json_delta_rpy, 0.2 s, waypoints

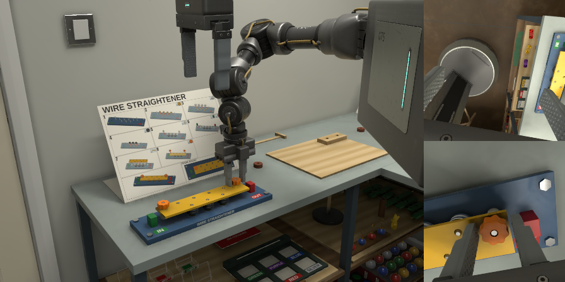R 418 -321 59, 0 0 -100, -79 -62 0, 39. L 457 107 442, 0 0 -100, 50 -87 0, 110. Base. Camera 396 734 554, 8 -94 -33, -100 -7 -3

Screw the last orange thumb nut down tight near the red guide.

{"right": {"position": {"x": -0.2, "y": -0.1, "z": 0.4}, "rotation": {"roll": 0.1, "pitch": -0.3, "yaw": 48.9}}, "left": {"position": {"x": 0.1, "y": -0.4, "z": 0.2}, "rotation": {"roll": 0.2, "pitch": 0.1, "yaw": -0.2}}}
